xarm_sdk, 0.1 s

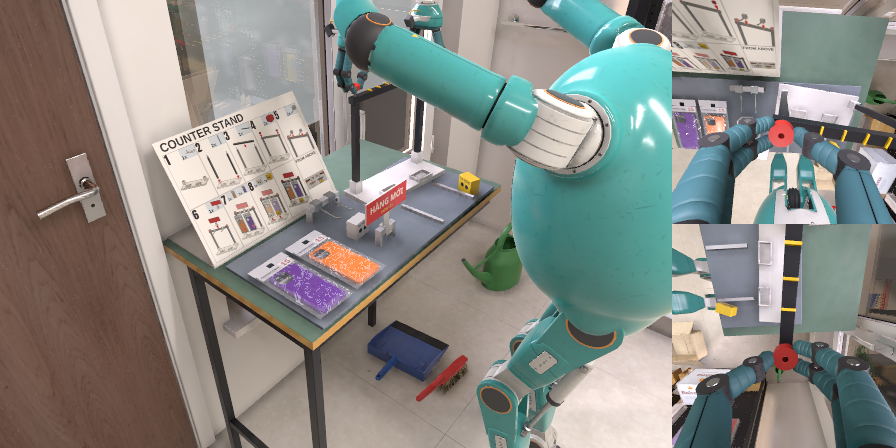R 524 -162 315, 0 0 -100, 100 0 0, 18, tips 0 -18 145, 12 18 146, -12 16 147. L 554 86 317, 0 0 -100, 0 -100 0, 18, tips 0 17 145, 12 -18 146, -12 -17 146. Base. Camera -206 1001 713, 56 -61 -55, -75 -66 -3
right.set_servo_cartesian([523.9, -161.6, 315.4, -179.9, -0.3, 90.2])
right.set_gripper_position(123)
right.move_thumb(0.0, -18.3, 144.9)
right.move_index(11.5, 17.9, 146.4)
right.move_middle(-11.5, 16.2, 146.8)
left.set_servo_cartesian([554.0, 85.5, 316.6, -180.0, 0.2, 0.0])
left.set_gripper_position(119)
left.move_thumb(0.0, 16.9, 144.8)
left.move_index(11.5, -18.2, 146.1)
left.move_middle(-11.5, -17.5, 146.3)
base.move(0.0, 0.0, 0.0)

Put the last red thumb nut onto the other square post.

right.set_servo_cartesian([523.7, -161.6, 316.2, -179.9, -0.3, 90.2])
right.set_gripper_position(24)
right.move_thumb(0.0, -9.3, 141.6)
right.move_index(11.5, 8.4, 143.4)
right.move_middle(-11.5, 10.4, 145.1)
left.set_servo_cartesian([554.0, 85.5, 321.6, -180.0, 0.2, -0.1])
left.set_gripper_position(19)
left.move_thumb(0.0, 9.1, 142.1)
left.move_index(11.5, -10.6, 143.7)
left.move_middle(-11.5, -11.9, 144.7)
base.move(-0.1, -0.1, 0.0)
